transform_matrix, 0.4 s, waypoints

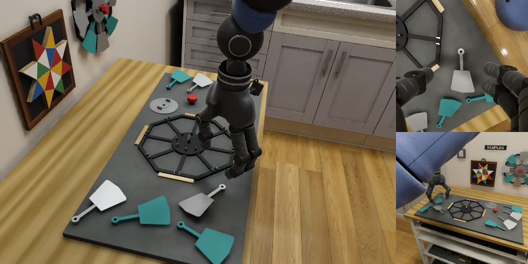R 523 -425 137, -1 -1 -100, -27 96 0, 73, tips 0 -55 177, 15 41 178, -15 41 178. Base. Camera 804 35 609, -34 -72 -61, -92 38 7
matrix: -0.963 -0.269 -0.009 0.523 -0.268 0.963 -0.008 -0.425 0.011 -0.005 -1.000 0.137; gripper: 0.073; thumb: 0.000 -0.055 0.177; index: 0.015 0.041 0.178; middle: -0.015 0.041 0.178
base: 0.000 0.000 0.000

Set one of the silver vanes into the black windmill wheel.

matrix: -0.963 -0.268 -0.005 0.523 -0.268 0.963 -0.006 -0.425 0.007 -0.004 -1.000 0.096; gripper: 0.038; thumb: 0.000 -0.037 0.177; index: 0.015 0.022 0.178; middle: -0.015 0.022 0.178
